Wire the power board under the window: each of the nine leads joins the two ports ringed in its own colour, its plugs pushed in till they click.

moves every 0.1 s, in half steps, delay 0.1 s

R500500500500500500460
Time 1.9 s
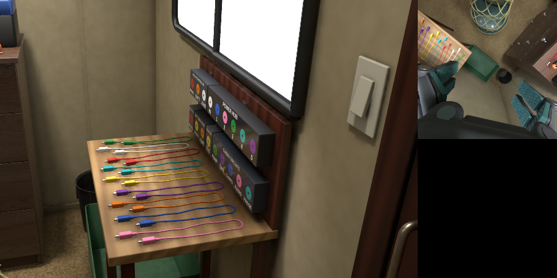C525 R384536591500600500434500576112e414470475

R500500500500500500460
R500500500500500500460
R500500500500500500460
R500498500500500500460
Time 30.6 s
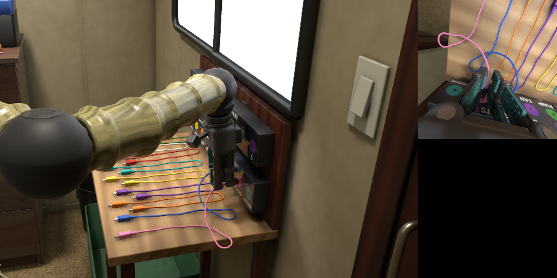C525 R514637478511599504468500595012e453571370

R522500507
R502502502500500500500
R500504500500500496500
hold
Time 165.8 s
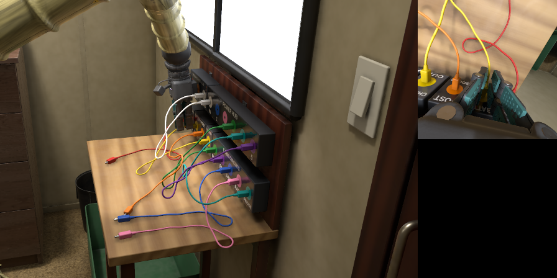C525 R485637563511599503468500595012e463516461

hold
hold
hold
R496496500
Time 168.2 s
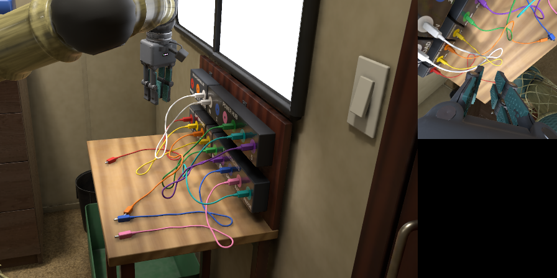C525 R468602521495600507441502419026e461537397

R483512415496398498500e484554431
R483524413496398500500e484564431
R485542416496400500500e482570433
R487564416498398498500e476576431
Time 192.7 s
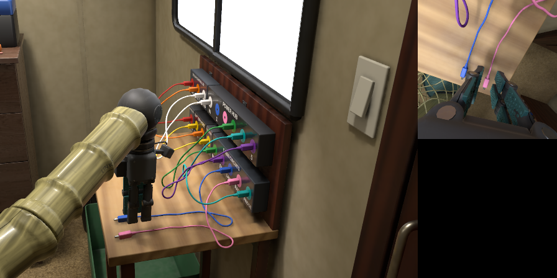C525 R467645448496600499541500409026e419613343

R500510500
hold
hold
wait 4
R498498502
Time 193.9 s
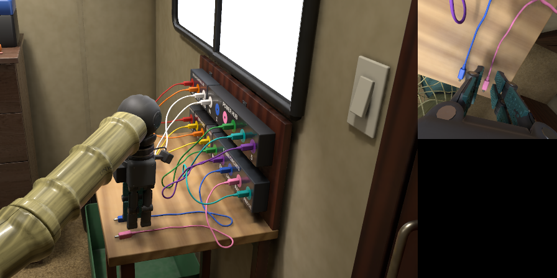C525 R467647448496600498541500409026e418611343

R502524496
R500530496500502502500
R500526498
R500518500
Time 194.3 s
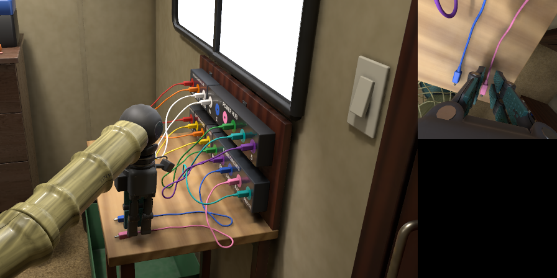C525 R468652447495600498540500408021e417611342

R498508500
R498502500
hold
R500500502500500498479
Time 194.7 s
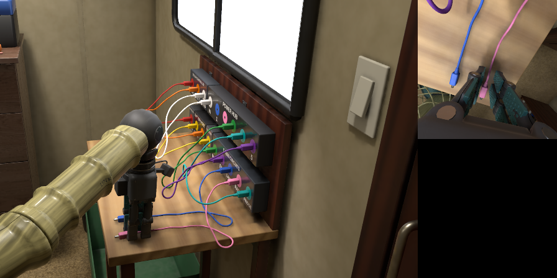C525 R467654447495600498540500408021e417612342

hold
hold
hold
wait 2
R500488500
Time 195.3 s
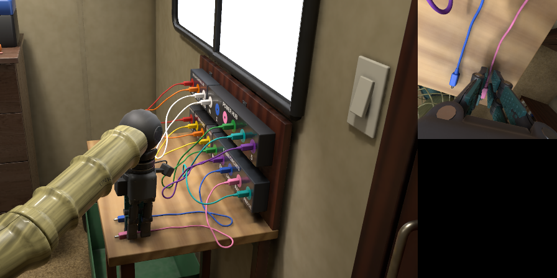C525 R467654447496600498540499408012e417612342

R500472502500502500500
R502448508500512500500e518492511
R508428516498526502500e534480515
R515410532498550502500
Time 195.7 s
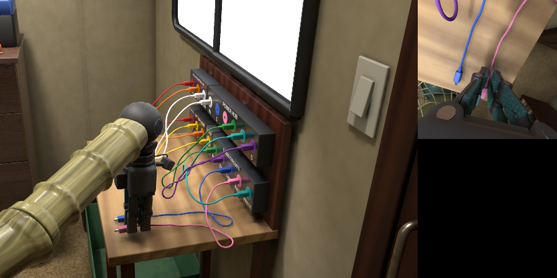C525 R468646448496600498534500406012e420610344

R521400547498572500500
R524400555500584500500
R526406557500590500500
R528412557500594500500
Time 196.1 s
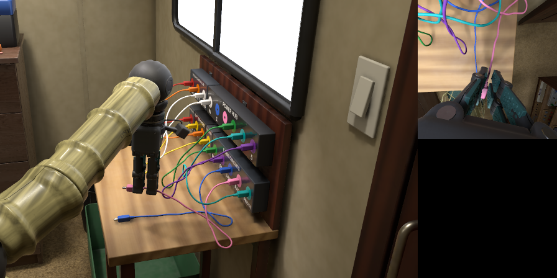C525 R473625458494600500481499402012e434594351

R528412559502596500500
R528418561502600500500
R528434561500602500500
R528450563500602498500
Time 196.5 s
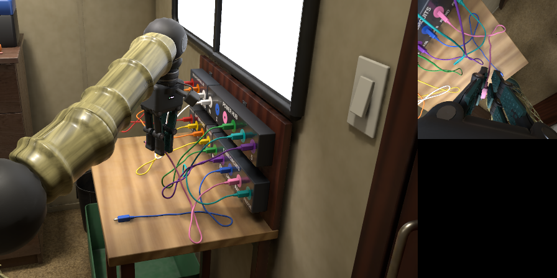C525 R479607470495600504421499439012e444577359

R528470563502602498500
R530486561502602498500
R530496559500602498500
R528500561500602498500
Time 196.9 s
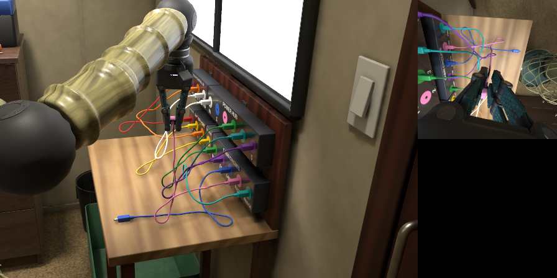C525 R484602482499600506400499500012e449566366

R528500561502602498500
R528500559502602496500
R526504555500594496500
R525506549500582498500e522458553
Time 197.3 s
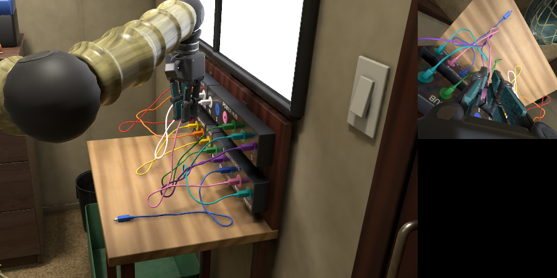C525 R492602496505600504434500575012e456549380

R523512537502562498500
R521522525502536498500
R522526515500518500500
R524522511500506500500
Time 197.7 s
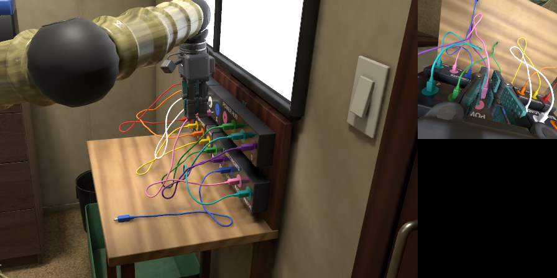C525 R497605503507600502467500594012e460545388

R520514509
R514506504
R506502502
R502500502
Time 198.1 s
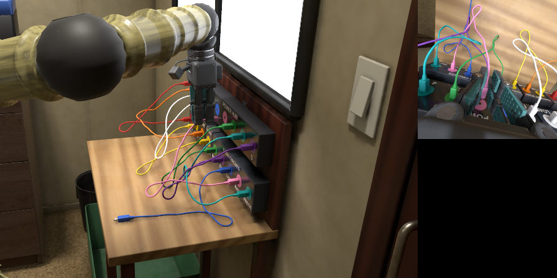C525 R501608505507600502468500595012e461545390

hold
hold
R498498500
hold
hold
R498498500
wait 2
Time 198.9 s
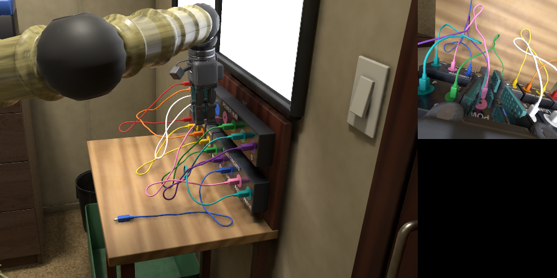C525 R501608505507600502468500595012e460545390

hold
R502498502
R506496504
R510496504500500498500
R510498504
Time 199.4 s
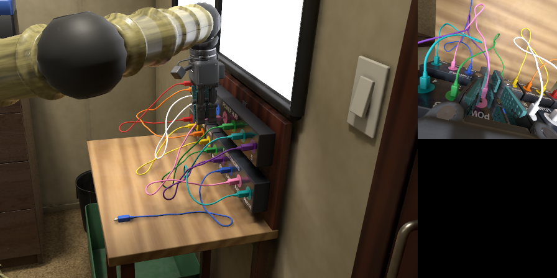C525 R502607505507600502468500595012e461544390

R510498504
R510498504
R512500504
R514500506
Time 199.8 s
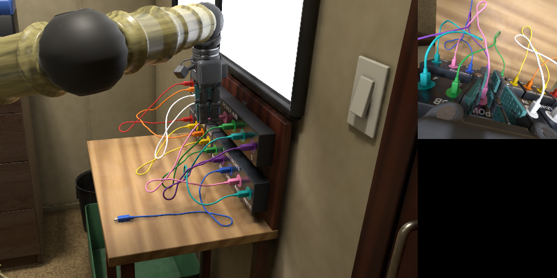C525 R504607506507600502468500595012e461544391

R516500506
R518500507
R518500507
R522500507
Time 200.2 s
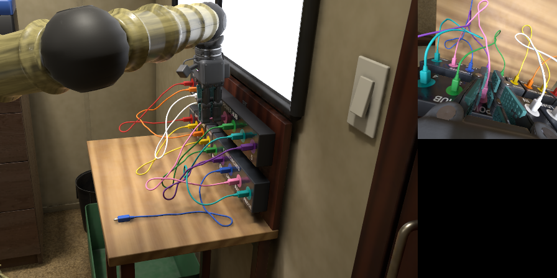C525 R505607506506600502468500595012e462543393

R502502502500500500500
R502502500502500496500
hold
R502502502500500500500
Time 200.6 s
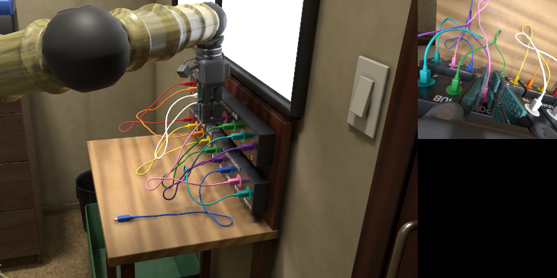C525 R505607506507600502468500595012e461543392

hold
hold
R500500500500500500500
hold
hold
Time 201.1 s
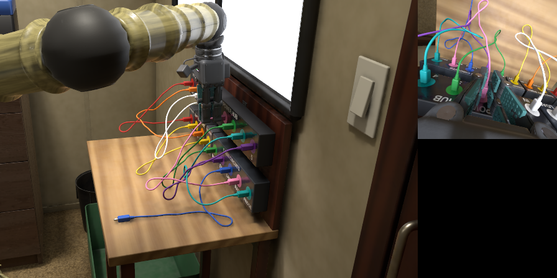C525 R505607506506600502468500595012e461543393

hold
hold
R500500502500500500514
hold
hold
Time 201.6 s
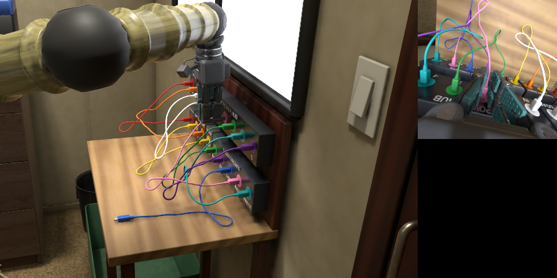C525 R505607506506600502468500595024e461543393

hold
R496496498
R490492496500500498500
R476486491502496498500
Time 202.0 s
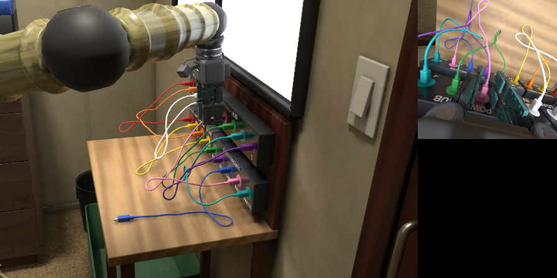C525 R504607506507600502468500595026e461543392

R458478483502486498500
R447476472500470500500
R447480464498448500500
R451488461498426500500e481544449
